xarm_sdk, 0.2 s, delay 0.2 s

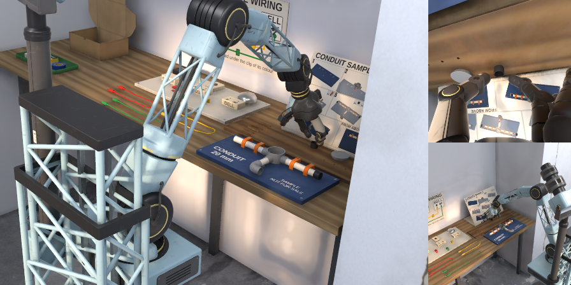R 814 24 56, 42 -9 -90, 26 96 3, 36, tips 0 -31 176, 30 125 157, 0 29 178, -30 122 159. Base. Camera -760 -1022 896, 66 62 -43, 71 -71 5
arm.set_servo_cartesian([814.3, 24.4, 56.1, 178.4, 25.3, 164.0])
arm.set_gripper_position(203)
arm.move_thumb(0.0, -31.0, 176.0)
arm.move_index(30.3, 125.0, 156.6)
arm.move_middle(0.0, 28.7, 178.2)
arm.move_ring(-30.3, 122.2, 159.3)
base.move(0.0, 0.0, 0.0)

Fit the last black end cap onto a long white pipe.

arm.set_servo_cartesian([813.9, 24.2, 38.5, 178.3, 25.4, 164.0])
arm.set_gripper_position(206)
arm.move_thumb(0.0, -31.5, 175.9)
arm.move_index(30.3, 125.0, 156.7)
arm.move_middle(0.0, 28.8, 178.1)
arm.move_ring(-30.3, 125.4, 156.1)
